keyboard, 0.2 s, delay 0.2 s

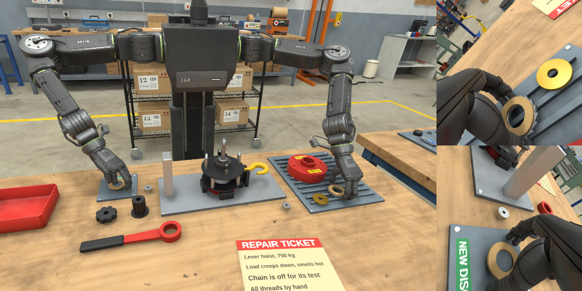R -283 483 614, 0 100 0, 90 0 -44, 64, tips 13 1 105, 20 78 106, 6 77 105, -8 34 56, -17 33 50. L 393 484 608, 0 100 0, -27 0 96, 52, tips 12 0 104, 21 -64 105, 5 -64 105, -8 -35 47, -18 -35 43. Base. Camera 508, 2 49 87, 100 -4 0

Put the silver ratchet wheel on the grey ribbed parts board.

L> a8 r24 q1 z16 thumb 0 6 0 index 0 -12 0 middle 0 -13 0 ring 0 0 2 little 0 0 2
